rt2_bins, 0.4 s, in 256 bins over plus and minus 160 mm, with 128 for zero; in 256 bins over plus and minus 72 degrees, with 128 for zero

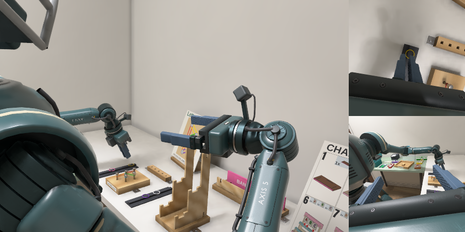R 391 -98 340, -32 95 -7, 94 32 9, 110. L 546 448 59, 42 3 -91, 8 -100 1, 8. Base. Camera -9 -586 530, 59 77 -25, 80 -60 3

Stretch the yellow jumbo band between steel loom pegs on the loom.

0 128 128 128 128 128 128 0 141 130 105 128 128 128 234 128 128 128
